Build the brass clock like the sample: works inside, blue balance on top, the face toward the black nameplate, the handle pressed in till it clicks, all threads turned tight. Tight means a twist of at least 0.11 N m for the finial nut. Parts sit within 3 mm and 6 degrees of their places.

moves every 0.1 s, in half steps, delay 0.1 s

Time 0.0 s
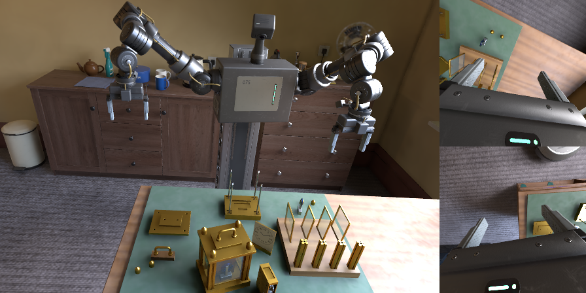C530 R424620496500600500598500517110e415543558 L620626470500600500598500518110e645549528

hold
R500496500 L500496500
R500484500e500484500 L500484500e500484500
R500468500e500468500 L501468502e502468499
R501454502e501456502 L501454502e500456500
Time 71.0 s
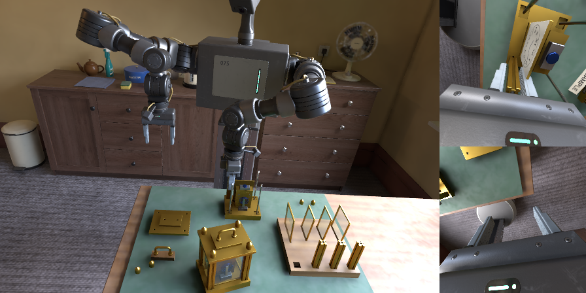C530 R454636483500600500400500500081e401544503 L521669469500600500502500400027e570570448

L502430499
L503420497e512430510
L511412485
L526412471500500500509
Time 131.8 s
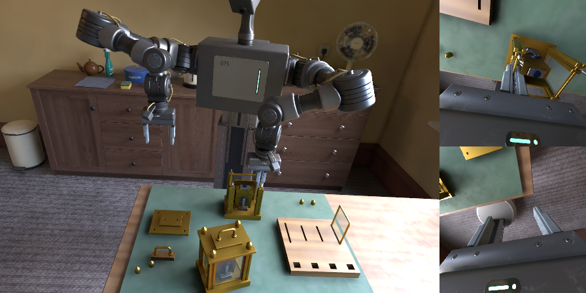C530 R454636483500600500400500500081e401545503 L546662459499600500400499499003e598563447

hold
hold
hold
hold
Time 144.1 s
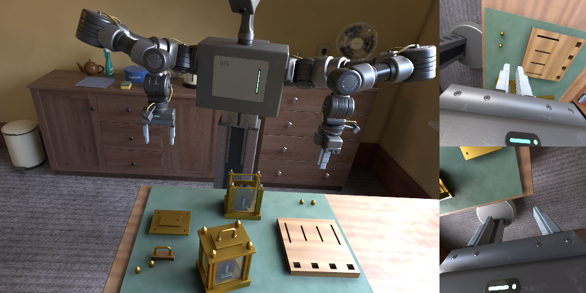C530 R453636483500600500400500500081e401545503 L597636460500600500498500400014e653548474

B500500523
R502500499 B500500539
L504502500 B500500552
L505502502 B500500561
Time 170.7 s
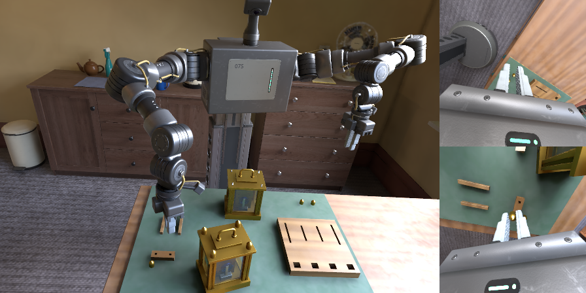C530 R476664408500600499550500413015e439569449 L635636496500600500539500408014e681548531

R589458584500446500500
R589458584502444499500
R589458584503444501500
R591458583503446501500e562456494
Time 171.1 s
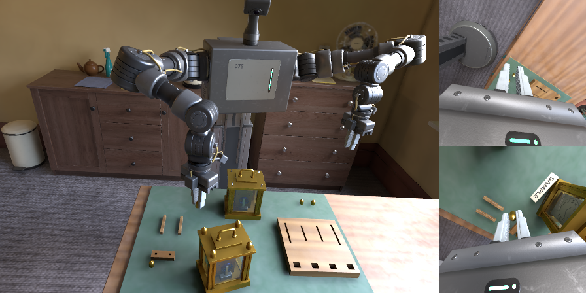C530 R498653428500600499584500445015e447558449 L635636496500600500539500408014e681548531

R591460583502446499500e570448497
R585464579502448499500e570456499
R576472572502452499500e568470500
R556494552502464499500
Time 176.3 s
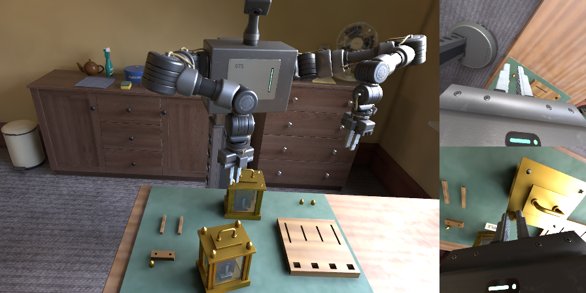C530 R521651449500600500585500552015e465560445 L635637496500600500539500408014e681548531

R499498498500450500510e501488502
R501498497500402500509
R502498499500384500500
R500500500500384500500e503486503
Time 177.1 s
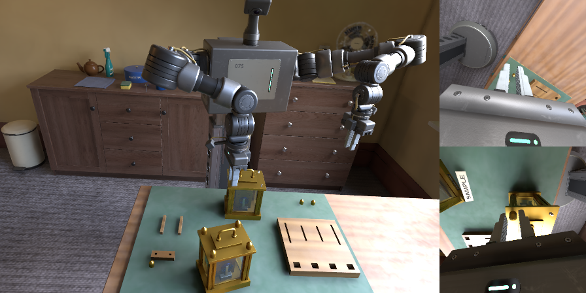C530 R521651449500600500466500594024e466556446 L635636496500600500539500408014e681548531

R500500500500384500500
R501500502500382500500e508486504
R500500500500384500500
R500500500500382500500
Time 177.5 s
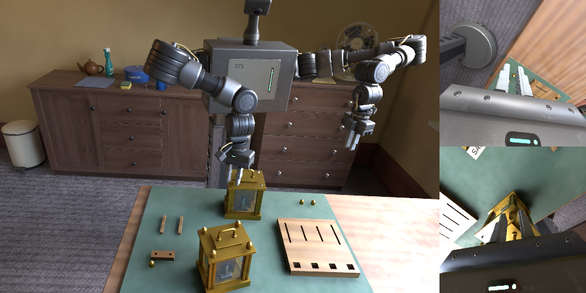C530 R521651449500600500406500534024e467553447 L635636496500600500538500408014e681548531

R500498500500384500500e506486504
R498498501500384500500
R500500500499384498500
R500500500500384500500e506486504
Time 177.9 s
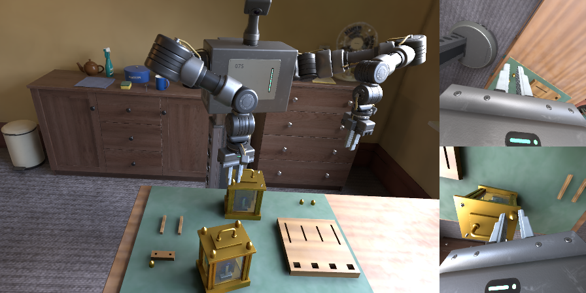C530 R521651449500600500414500448024e468551448 L635637496500600500539500408014e681548531

R500500500500382500500
R500500500500382500500e508484505
R500500500500382500500
R498498501500384500500
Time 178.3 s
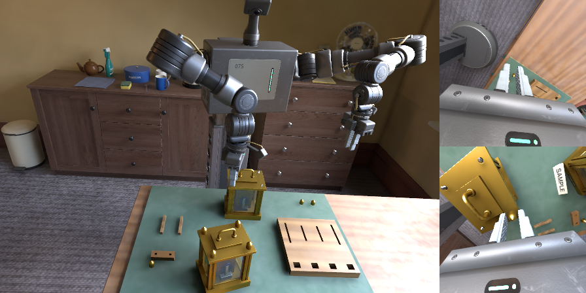C530 R521651449500600500498500400024e470547449 L635637496500600500539500408014e681548531

R500498500500384500500e506486504
R500500500500384500500
R500500500500384500500e508484505
R500500500500384500500
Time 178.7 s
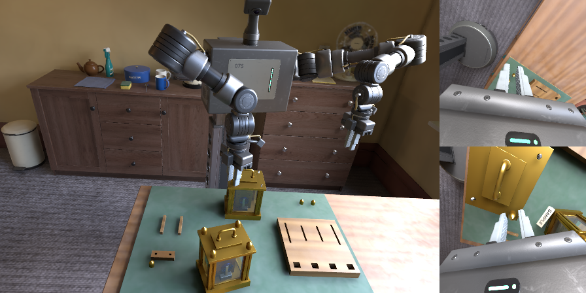C530 R521651449500600500568500427024e471545449 L635636496500600500539500408014e681548531

R500500500500384500500
R498500501500392500476e508488505
R498500501500432500500
R500500500500476500500
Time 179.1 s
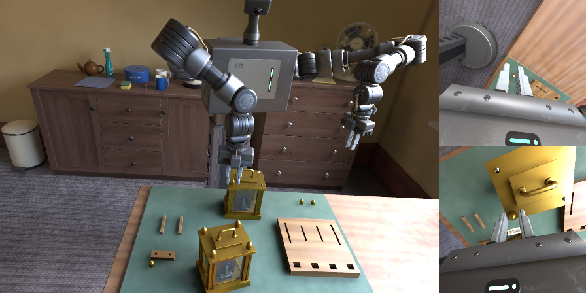C530 R521651449500600500600500502020e473542451 L635636496500600500539500408014e681548531

hold
hold
hold
R500500500500510500500
R500498500500550500500
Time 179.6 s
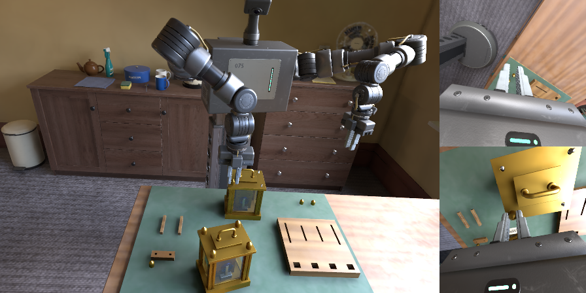C530 R521651449500600500600500504015e473542451 L635637496500600500539500408014e681548531

R500496500500592500500
R500496500500612500500e492508496
R500496500500616500500
R500496500500618500500
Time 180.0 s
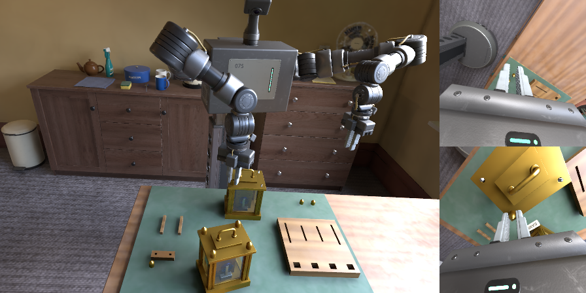C530 R521651449500600500579500439015e472544450 L635637496500600500538500408014e681548531

R500496500500616500500e492508496
R500496500500616500500
R500496500500618500500
R500496500500618500500e490508497
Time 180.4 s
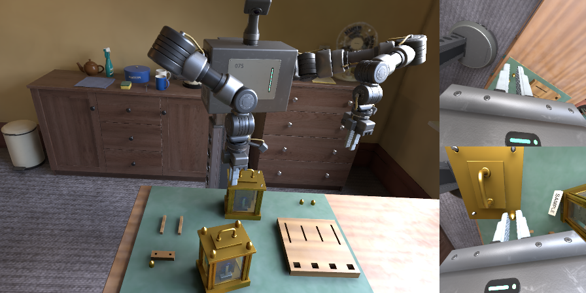C530 R521651449500600500503500400015e470547449 L635636496500600500539500408014e681548531

R500496500500618500500
R500496500500618500500
R500496500499616498500e493506498
R499496498499614498500
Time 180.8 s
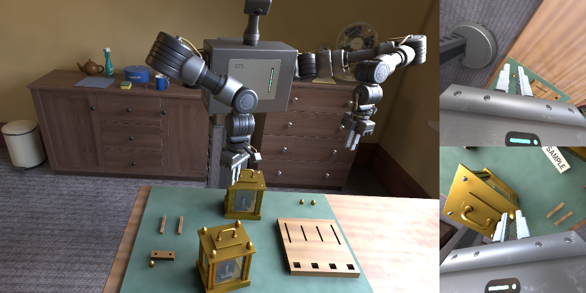C530 R521651449500600500431500428015e469550448 L635637496500600500539500408014e681548531

R499496498500616500500
R499496498500618500500
R499496498500616500500e495508498
R499496498500616500500
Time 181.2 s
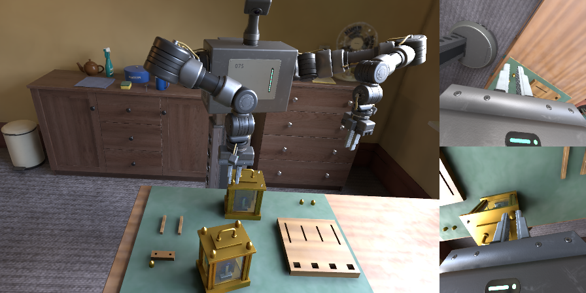C530 R521651449500600500400500507015e467553447 L635637496500600500539500408014e681548531

R499496498498618501500
R499496498498618501500e495508498
R499496498500616500500
R499496498500616500500
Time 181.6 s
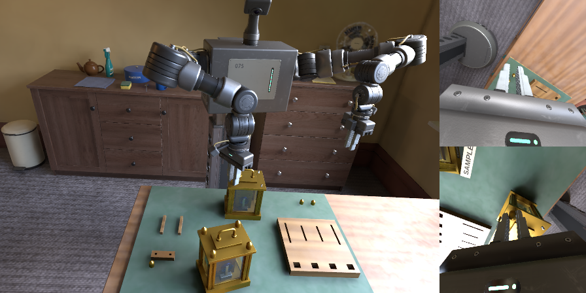C530 R521651449500600500442500582015e466555446 L635637496500600500539500408014e681548531

R499496498500616500500e497504499
R497496499500616500500
R497496499500616500500
R498496501500616500500
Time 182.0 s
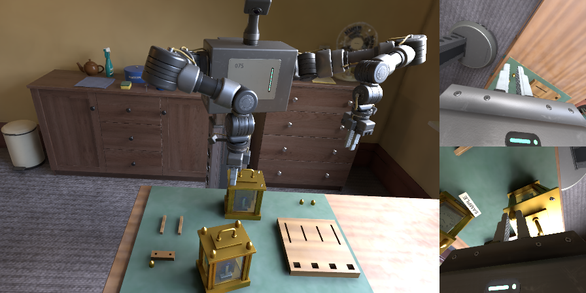C530 R521651449500600500537500593015e465559446 L636637496500600500539500408014e681548531

R498496501500610500500e496502500
R500496500500568500500
R500496500500524500500
hold
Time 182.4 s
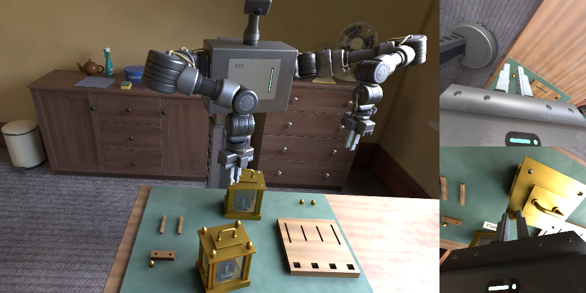C530 R521651449500600500585500553015e465559445 L635637496500600500539500408014e681548531

hold
R498496501500450500510
R498498501500400500509
R498498501500384500500
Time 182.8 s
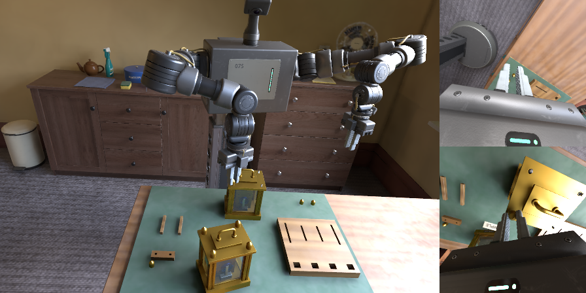C530 R521651449500600500577500564015e465559446 L635637496500600500538500408014e681548531

R498500501500382500500e503486503
R500502500500382500500
R500500500500382500500
R500500500500384500500e506484504
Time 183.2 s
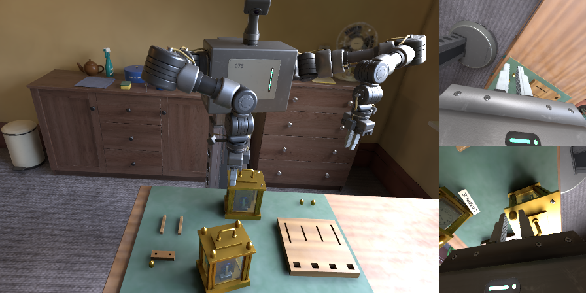C530 R521651449500600500499500600024e465557446 L635636496500600500539500408014e681548531

R501500502500384500500
R499500503500382500500
R500498500500384500500
R500500500498384501500e508484504
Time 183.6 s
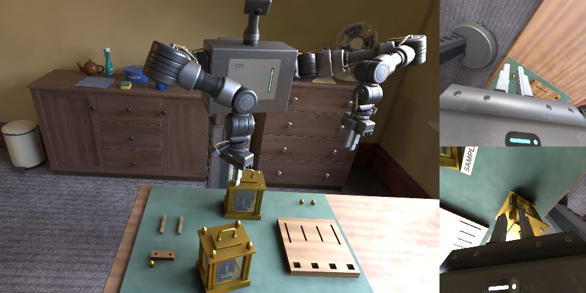C530 R521651449500600500422500562024e466554447 L635637496500600500539500408014e681548531

R500500500500384500500
R500498500500382500500
R500498500500384500500e506484504
R500500500500384500500
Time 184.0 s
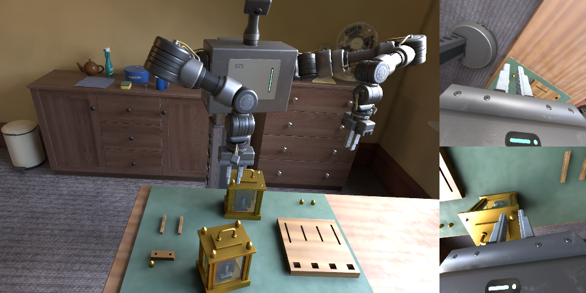C530 R521651449500600500402500479024e468552447 L635637496500600500539500408014e681548531

R500500500500384500500
R500500500500384500500e504484505
R498500501500382500500
R500500500500384500500
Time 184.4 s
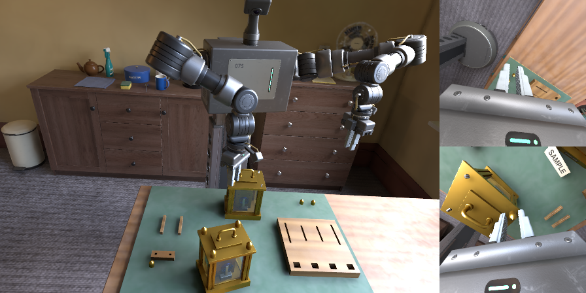C530 R521651449500600500455500411024e469548448 L635637496500600500539500408014e681548531

R500500500500384500500e506484504
R500498500500382500500
R500498500500382500500
R500500500502384499500e507486506
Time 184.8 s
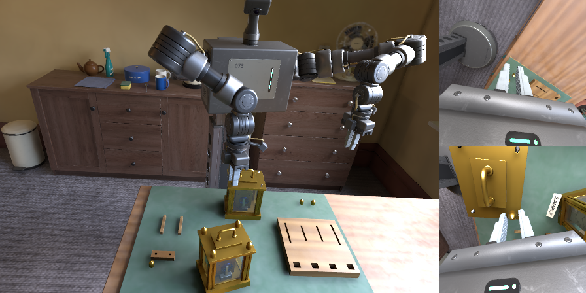C530 R521651449500600499541500409024e471545449 L635636496500600500539500408014e681548531

R498500501500384500500
R500500500500384500500
R500500500500392500476
R500500500500434500500
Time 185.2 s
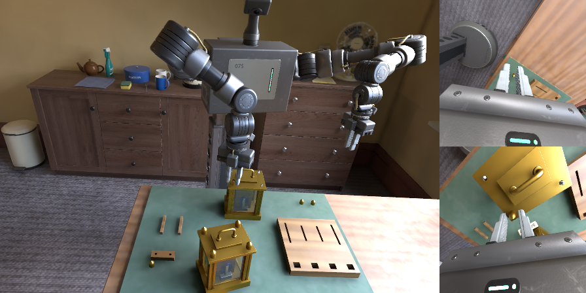C530 R521651449500600500597500474024e473543450 L635637496500600500539500408014e681548531

R500500500500476500500
hold
R500500500500508500500
R500498500500550500500e500500500
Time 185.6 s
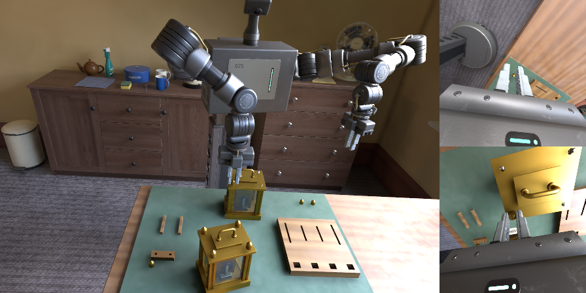C530 R521651449500600500600500503015e473542451 L635637496500600500539500408014e681548531

R500496500500594500500
R500496500500612500500
R500496500500616500500e492510496
R500496500500616500500
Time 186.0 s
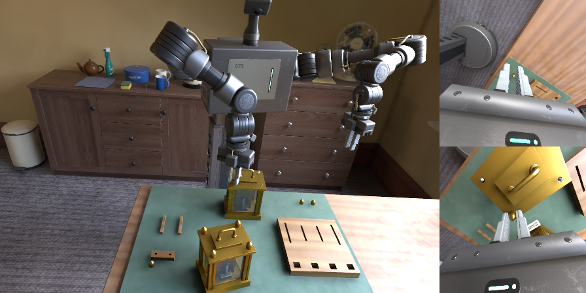C530 R521651449500600500579500439015e472544450 L635637496500600500538500408014e681548531

R500496500500616500500
R500496500500618500500e492508496
R500496500500616500500
R500496500500616500500
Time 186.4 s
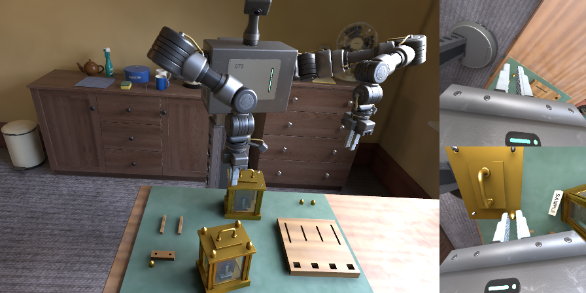C530 R521651449500600500502500400015e470547449 L635636496500600500538500408014e681548531

R500496500500618500500e492508496
R500496500500616500500
R500496500500616500500
R499496498500616500500
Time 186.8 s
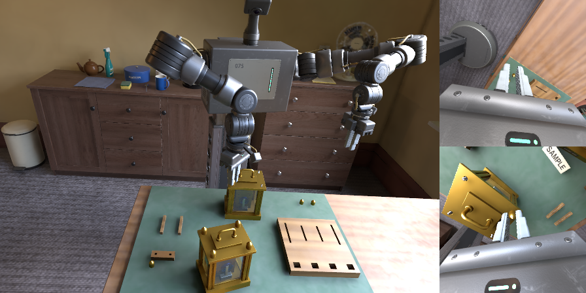C530 R521651449500600500432500427015e469549448 L635636496500600500539500408014e681548531

R499496498500616500500e493506498
R499496498500618500500
R499496498498616501500
R499496498498616501500e495506498
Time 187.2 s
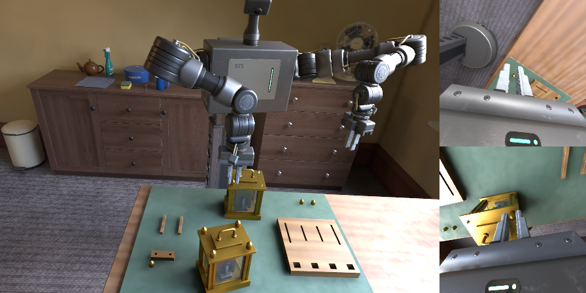C530 R521651449500600500400500508015e467552447 L636637496500600500539500408014e681548531

R499496498500616500500
R499496498500618500500
R499494498500618500500e497506499
R499494498500616500500
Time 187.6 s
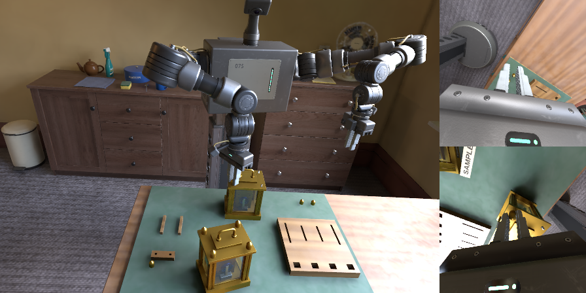C530 R521651449500600500443500582015e466556446 L635636496500600500539500408014e681548531

R499494498500616500500
R497494499500616500500e496508500
R497494499500616500500
R498494501500618500500
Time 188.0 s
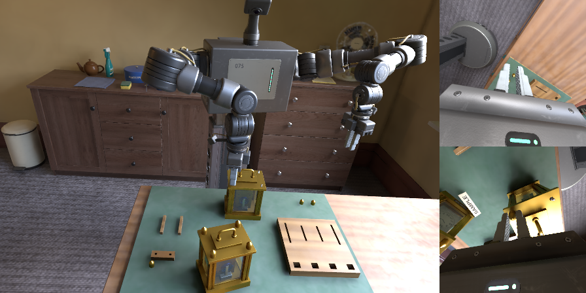C530 R521651449500600500527500596015e465558446 L635637496500600500539500408014e681548531

R498494501500610500500e500504500
R498494501500568500500
hold
hold
